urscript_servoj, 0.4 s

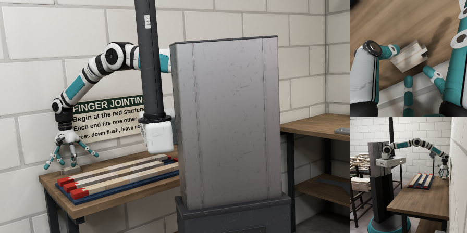R joints -46 71 51 0 58 19, 552 515 47, 0 0 -100, 89 45 0, 60, tips 0 -38 147, 111 -36 131, 22 31 147, -23 31 147, -112 -36 130. Torso joints 785. Base. Camera -933 277 439, 97 -16 -15, -17 -98 -7
servoj([-0.8088, 1.2324, 0.8982, -0.0032, 1.0081, 0.3385])
rq_move(158)
set_thumb([0.000, -0.038, 0.147])
set_index([0.111, -0.036, 0.131])
set_middle([0.022, 0.031, 0.147])
set_ring([-0.023, 0.031, 0.147])
set_little([-0.112, -0.036, 0.130])
set_torso([0.785])
set_base([0.000, 0.000, 0.0000])

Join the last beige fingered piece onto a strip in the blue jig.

servoj([-0.8074, 1.2901, 0.8497, -0.0033, 0.9976, 0.3459])
rq_move(178)
set_thumb([0.000, -0.029, 0.147])
set_index([0.113, -0.037, 0.129])
set_middle([0.018, 0.024, 0.147])
set_ring([-0.018, 0.025, 0.147])
set_little([-0.113, -0.036, 0.129])
set_base([0.000, 0.000, 0.0001])
